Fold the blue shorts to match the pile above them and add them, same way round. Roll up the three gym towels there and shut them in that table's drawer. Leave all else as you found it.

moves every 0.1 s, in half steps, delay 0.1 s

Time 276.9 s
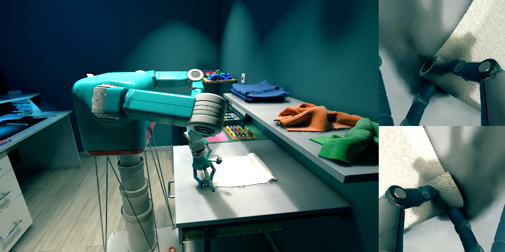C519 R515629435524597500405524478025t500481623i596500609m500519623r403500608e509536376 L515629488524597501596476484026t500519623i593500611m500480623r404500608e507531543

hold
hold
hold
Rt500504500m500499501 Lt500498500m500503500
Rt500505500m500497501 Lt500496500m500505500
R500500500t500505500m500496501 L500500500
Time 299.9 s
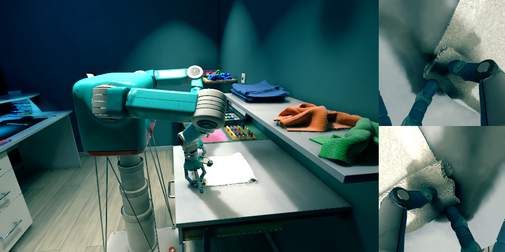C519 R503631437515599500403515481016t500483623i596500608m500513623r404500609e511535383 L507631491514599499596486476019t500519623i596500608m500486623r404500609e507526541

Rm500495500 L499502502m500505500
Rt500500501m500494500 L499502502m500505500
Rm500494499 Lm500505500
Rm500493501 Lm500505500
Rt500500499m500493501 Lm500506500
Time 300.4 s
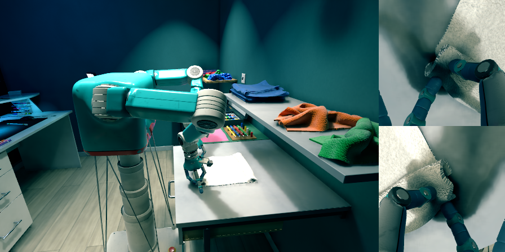C519 R503631437515599500403514481011t500483624i596500608m500507624r404500609e511535383 L507631491514599499596486476015t500520624i596500608m500491624r404500609e507526541

Rm500492500 Lm500507501
Rt500513494i499500502m500483487r501500501 L502500501t500492497m500510496
Rt500524487i497500503m500471472r503500503 L502502501t500480490i496500503m500524481r502500501
Rt500531479i495500504m500466457r506500505 Lt500470482i495500504m500534465r504500504
Rt500528480i495500504m500465459r506500505 Lt500470479i495500504m500536461r506500505
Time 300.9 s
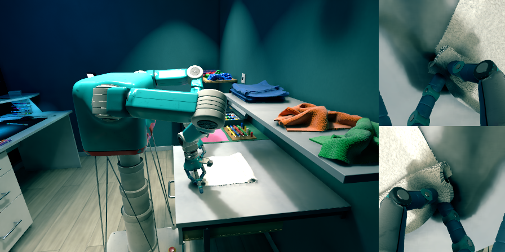C519 R503632437515599500403514481003t500486622i595500610m500502624r406500611e511535383 L507631491514599499596486476006t500517623i594500610m500497623r406500611e507526541

Rt500526481i495500504m500464460r506500504 L499500502t500473481i495500504m500535463r506500504
Ri495500504m500464461r505500504 Li495500504r505500504
R498502499i494500504r505500503 Li494500504r505500503
Ri494500504r505500504 Li494500504r505500503
Ri494500504 Li494500504
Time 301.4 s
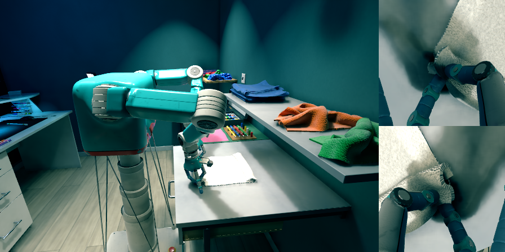C519 R503632438515599500403514481002t500487621i587500616m500502623r415500617e511535383 L507631491514599499596486476003t500514621i587500616m500497623r414500617e507526541

Ri494500503r504500502 Li494500503r505500503
Ri494500503r501500501 Li494500503r505500503
Ri495500503r501500500 Li494500503
Ri495500502r501500500
Ri496500502r499500499 Li496500502
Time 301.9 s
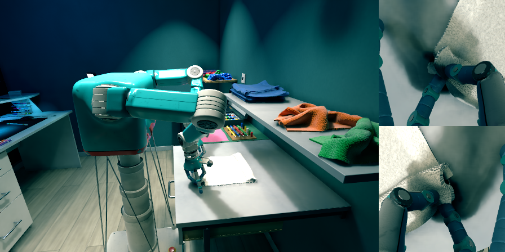C519 R503632438515599500403514481002t500487621i579500620m500502623r418500619e511535383 L507631491514599499596486476003t500514621i578500620m500497623r420500620e507526541

hold
hold
R492496498501500503500 L483500503500496500500
R484490497501498503500 L466496502501492498500
R479488497 L459494503503490499500
R482486496499498502500 L462492502501490503500
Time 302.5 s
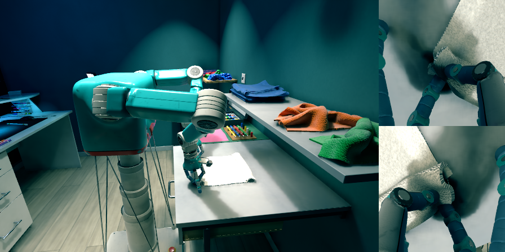C519 R502631437514599500403513480002t500487621i575500622m500502623r420500621e511535382 L504630491514599500597486479003t500513621i575500622m500498623r421500621e507526541

R493486497498498508500 L479490503500494509500
R505486498500500515500 L500488504500498513500
R510486498500500518500 L512486503500500518500t500476483e499480506
R511484496500500520500 L512484503500500520500
R515486496499500522500 L514486502499500522500
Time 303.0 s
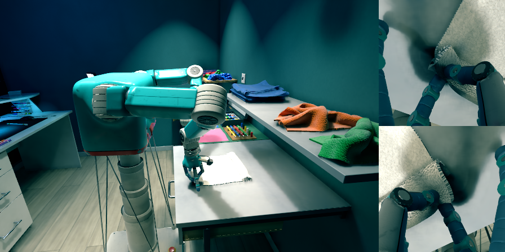C519 R501628437504600500402504479002t500487621i575500622m500502623r420500621e511530381 L500628491505600501598495483002t500513621i575500622m500497623r421500621e507524543

R521490499499500526500t500525482 L521490503500500524500
R524490500498500528500 L525490503501500527500
R525492498499500526500 L524490500501500527500
R525494498499500526500 L525494503501500527500
R525496498498500528500 L527498504501500527500
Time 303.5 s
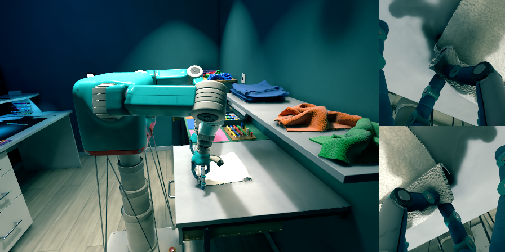C519 R506625437481598500404481479002t500488621i575500622m500503624r420500621e510529380 L505625491482598500597518483001t500512621i575500622m500497623r421500621e507527547

R527498499498500528500 L528498502500500529500
R527500499498500528500 L528500502498500528500
R525502498500500524500m500463460 L528502502500500524500
R525504498501500522500 L526504501501500521500
R526504497499500522500 L526504501500500520500
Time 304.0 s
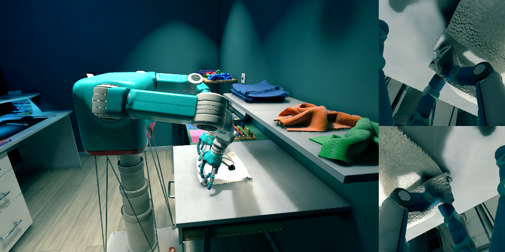C519 R513625437457590500412457480001t500489620i575500622m500503624r420500621e511537382 L512625492457590499589542483001t500511620i575500622m500497623r421500621e507538546

R525504498498498519500 L525504503500500520500
R522506499499500511500 L521506503
R518506500t500523484 L519506502501500503500
R517506497 L519506502
R517506497 L517506501
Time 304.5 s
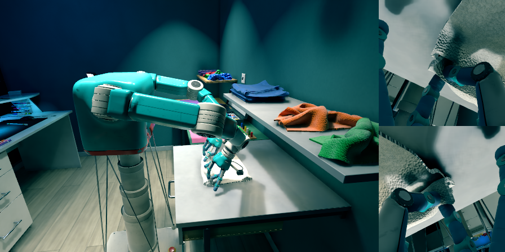C519 R519627437445583500418446480001t500489620i575500622m500504624r420500620e511545388 L518627492445584499583554482001t500511620i575500622m500497623r421500621e506546540

R510504498 L510504502
hold
hold
hold
R496500498497498501500e502494505 L495500502
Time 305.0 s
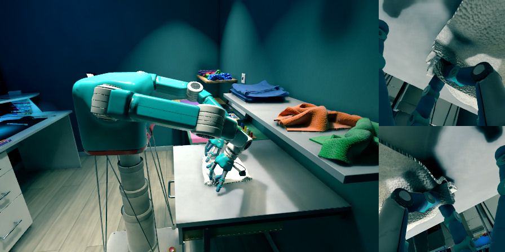C519 R522628437445583500418446480001t500489620i575500622m500504624r420500620e511546390 L521628491445584499582554482000t500511620i575500622m500497623r421500621e505548538

R490498498 L490500502502498501500
R487498499 L486498502501498503500
R486498496499498502500 L484498501501500503500
R486498496 L484500501501500503500
R487498499497498501500 L486500502
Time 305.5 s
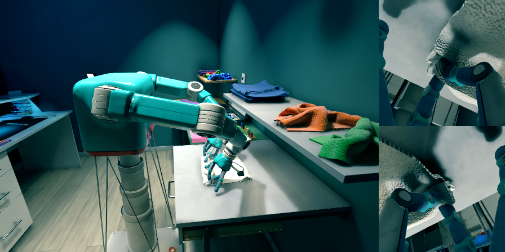C519 R519627437443582499420444479001t500489620i575500622m500504624r420500620e511545390 L518628491444583499582555483000t500511620i575500622m500497623r421500621e506548539

R490500498 L490498502502498501500
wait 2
R498498499500500500500
Rm500463461 L498500504501500498500t500479485m500535463
R501498498500500491500t500516490i506500497m500472474r494500496 L501498503502500492500t500485490i506500497m500526475r496500497
R503496499500500485500t500503498i513500493m500494491r489500492 L502496501500500485500t500497499i512500494m500504493r488500492
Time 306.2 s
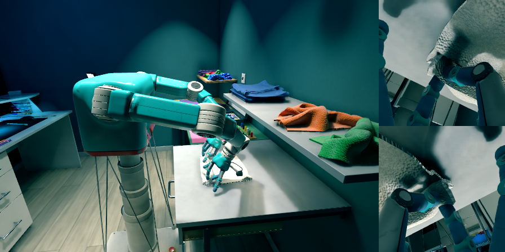C519 R518627437443582498420444478001t500489620i575500622m500504624r420500620e511545389 L517628491443582498581556484000t500511620i575500622m500497623r421500621e506547540

R504494500501500483500t500493503i516500490m500513499r484500488 L504494502501502483500t500507503i517500489m500486500r488500492
R504494500500502480500t500490503i514500490m500515499 L505494503500502480500t500509504i514500491m500484501r488500491
R506494501500502476500t500490503i510500492m500515500r491500492 L506494501500500476500t500510503i510500492m500484501r491500493
R506492501502500472500t500495502m500508501r497500497e501462487 L506490501502500472500t500504501i506500495m500491501
R506490501501500470500t500499501m500502501r498500498 L507490499501500470500m500498501
